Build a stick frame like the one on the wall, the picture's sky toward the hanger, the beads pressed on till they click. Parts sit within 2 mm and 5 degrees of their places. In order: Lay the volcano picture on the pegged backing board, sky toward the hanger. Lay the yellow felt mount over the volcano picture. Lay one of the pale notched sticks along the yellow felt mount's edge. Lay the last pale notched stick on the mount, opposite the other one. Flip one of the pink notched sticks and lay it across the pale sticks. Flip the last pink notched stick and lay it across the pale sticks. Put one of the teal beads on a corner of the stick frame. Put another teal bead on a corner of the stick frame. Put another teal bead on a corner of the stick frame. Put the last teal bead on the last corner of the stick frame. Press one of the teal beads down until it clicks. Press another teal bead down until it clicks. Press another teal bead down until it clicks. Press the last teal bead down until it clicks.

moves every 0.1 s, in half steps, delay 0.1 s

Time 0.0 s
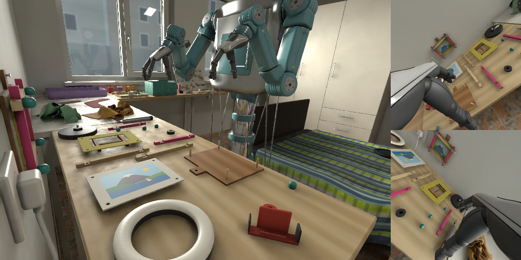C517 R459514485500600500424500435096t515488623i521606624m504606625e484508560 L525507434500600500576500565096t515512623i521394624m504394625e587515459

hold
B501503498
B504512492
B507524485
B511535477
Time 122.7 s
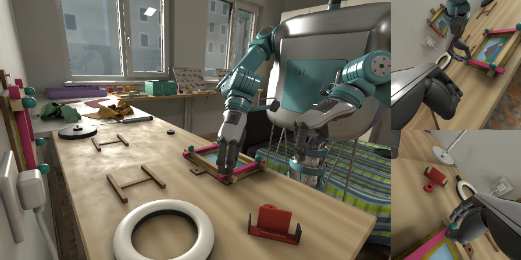C517 R522557362500600500451500413026t515525624i523566625m507567625e535518456 L562548359496600500596504529000t521456580i517452625m506456574e653530352

R435466558t500501500 L459512560497538523500
R415476575 L454514566498542526500
R408484578 L454514564499540527500
R406488579 L461512556499536522500
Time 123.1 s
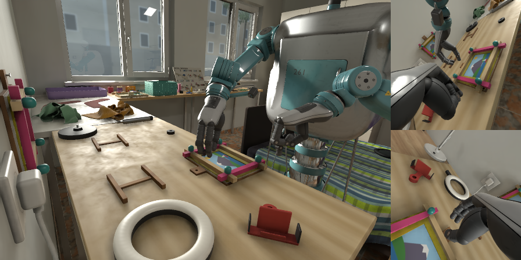C517 R506551376500600500451500413026t516526624i523567625m507567625e526517469 L553551372479598502598521501000t521456580i517452625m506456574e653532355

R408490580e461484570 L468510547500530518500
R410490579 L476506532500522513500
R415490575 L484504521500514509500
R428490563 L493502510500506504500
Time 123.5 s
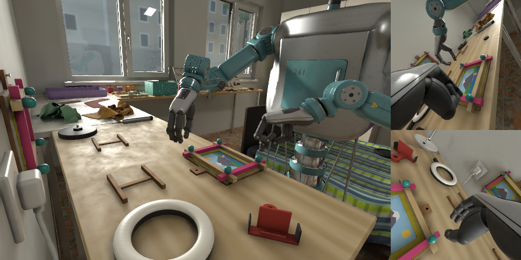C517 R487549393500600500451500413026t516526624i523567625m507567625e519514483 L547552379470595505594531485000t521456580i517452625m506456574e652532355

R440494552
R458494536
R472496523
R485498510
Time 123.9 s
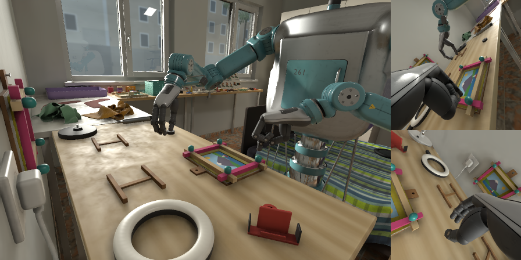C517 R478548401501600500451500413026t516526624i523567625m507567625e517512488 L547552380469595506594532484000t521456580i517452625m506456574e652533356

R495500504
hold
hold
L499512502
L497522501
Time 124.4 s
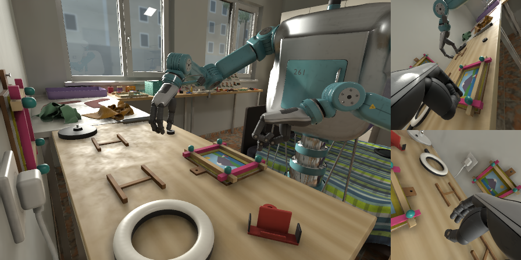C517 R477548402501600500451500413026t516526624i523567625m507567625e517512488 L547552380469595506594532484000t521456580i517452625m506456574e652533356

L498526499
L500522500498500499500
L500522500
L500524500
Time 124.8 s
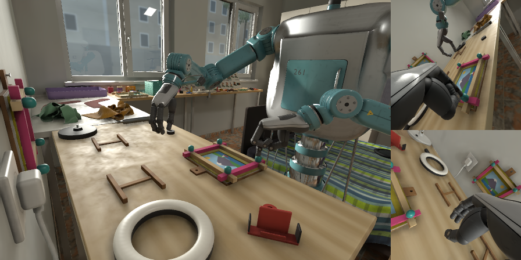C517 R477548402500600500451500413026t516526624i523567625m507567625e517512488 L546556380469595505593532484000t521456580i517452625m506456574e652533357

L503524499
hold
Li500501500
hold
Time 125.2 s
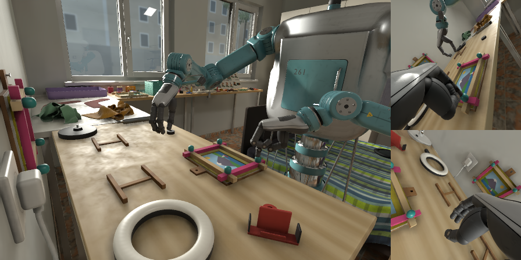C517 R477548402500600500451500413026t516526624i523567625m507567625e517512488 L546557380468594505593533484000t521456580i517452625m506456574e653533357

L503518499
L503502499
L497482496
L475462480
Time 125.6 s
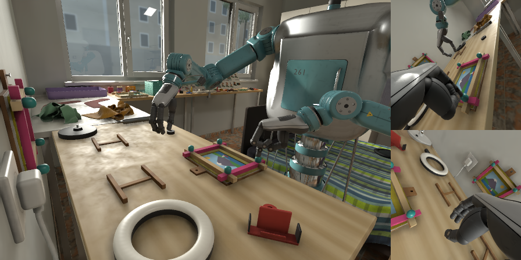C517 R477548402501600500451500413026t516526624i523567625m507567625e517512488 L546556380469595505594531484000t521456580i517453624m506456574e652533356

L446450462
L423466445502500501500
L413486438
L420500442
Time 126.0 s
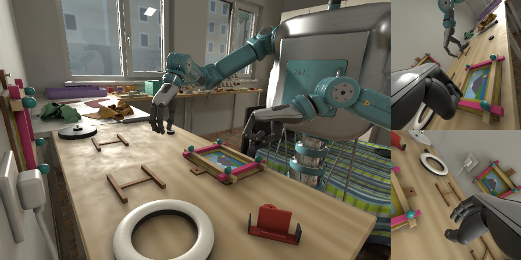C517 R477548402500600500451500413026t516526624i523567625m507567625e516512488 L534549371469595506594531484000t521456580i517454624m506456574e638528352

L436508454499500502500
R500500500 L460516472
L482524488
L496524495
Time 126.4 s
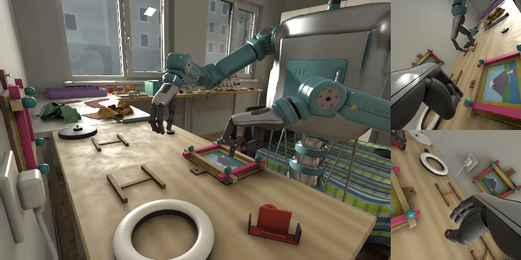C517 R477548402500600500451500413026t516526624i523567625m507567625e517512488 L523551363469595506594532484000t521456580i517454624m506456574e631525351

L500520500
L500520500
L500522500
L500520500
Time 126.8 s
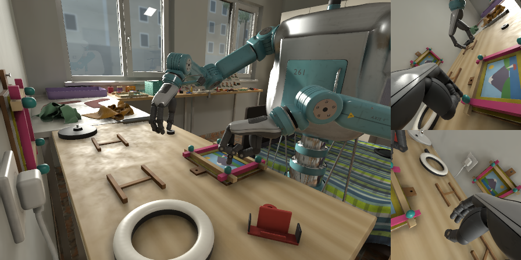C517 R477548402501600500451500413026t516526624i523567625m507567625e517512488 L522556362469595505593532484000t521456580i517454624m506456574e631526353

L502520501i500498501
L502520501
hold
hold
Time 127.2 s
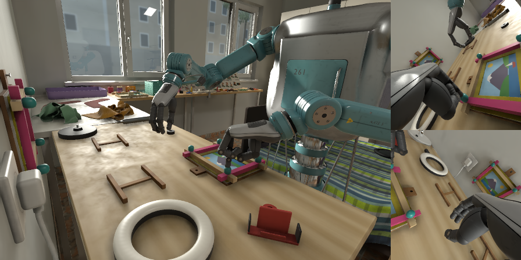C517 R477548402500600500451500413026t516526624i523567625m507567625e517512488 L522557362467594506593533484000t521456580i517453624m506456574e631526353

L502500501
L500480504
L482460525i499499500
L464450551
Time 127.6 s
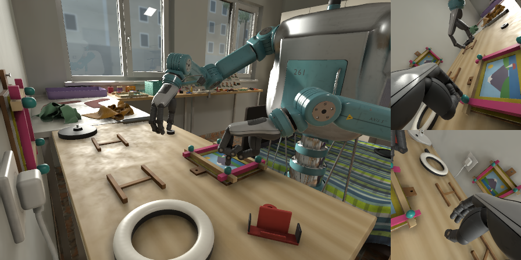C517 R477548402501600500451500413026t516526624i523567625m507567625e516512488 L521553364469595506593532484000t521456580i517452625m506456574e629526353

L446468576i500501500
L436488590
L434498594i500501500
L437498589
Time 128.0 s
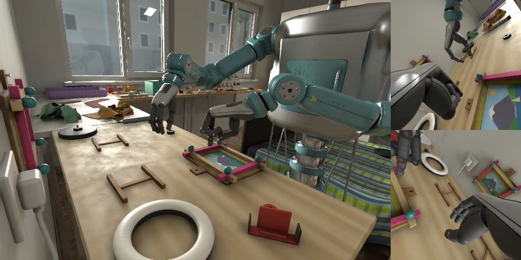C517 R477548402501600500451500413026t516526624i523567625m507567625e516512488 L508549382469595506594532484000t521456580i517452625m506456574e615525363

L446502576
L459510560
L477518535
L490522515
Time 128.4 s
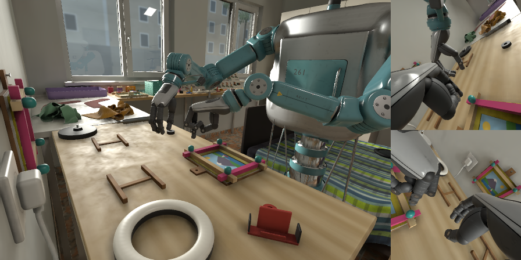C517 R477548402500600500451500413026t516526624i523567625m507567625e517512488 L500550394469595506594532484000t521456580i517452625m506456574e607524371

L496522503
L499520502
L500520500
L500520500e502496492
